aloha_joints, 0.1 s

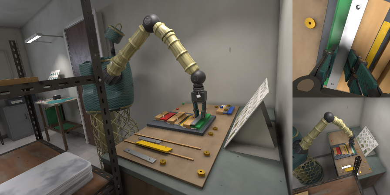R joints 132 11 -19 99 13 -34 87, 725 -483 77, 0 0 -100, -88 48 0, 26. Torso joints 675. Camera 563 -1425 404, -17 97 -19, 98 15 -12
[2.309, 0.194, -0.338, 1.723, 0.226, -0.588, 1.510, 0.23, 0.675]

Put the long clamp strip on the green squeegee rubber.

[2.308, 0.195, -0.338, 1.720, 0.226, -0.589, 1.510, 0.39, 0.675]
